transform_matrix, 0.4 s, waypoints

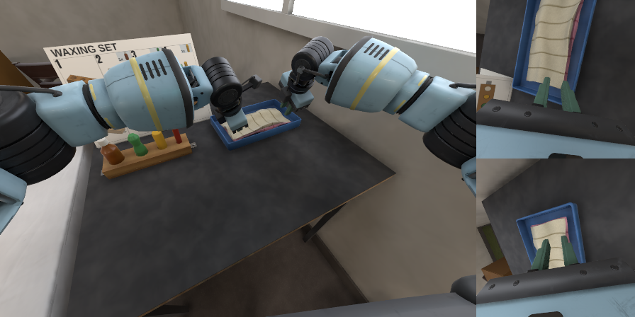R 748 -229 83, 46 -3 -89, -85 -32 -42, 23. L 677 -47 80, 50 -20 -84, -85 -33 -42, 23. Base. Camera 239 -8 399, 67 -7 -74, -10 -100 0
right matrix: 0.271 -0.847 0.457 0.748 -0.947 -0.320 -0.033 -0.229 0.174 -0.424 -0.889 0.083; gripper: 0.023
left matrix: 0.190 -0.845 0.499 0.677 -0.923 -0.327 -0.202 -0.047 0.334 -0.422 -0.843 0.080; gripper: 0.023
base: 0.000 0.000 0.000

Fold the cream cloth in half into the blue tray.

right matrix: 0.271 -0.848 0.456 0.691 -0.948 -0.318 -0.029 -0.244 0.169 -0.424 -0.890 0.158; gripper: 0.065
left matrix: 0.190 -0.846 0.499 0.623 -0.923 -0.327 -0.201 -0.032 0.333 -0.422 -0.843 0.155; gripper: 0.065
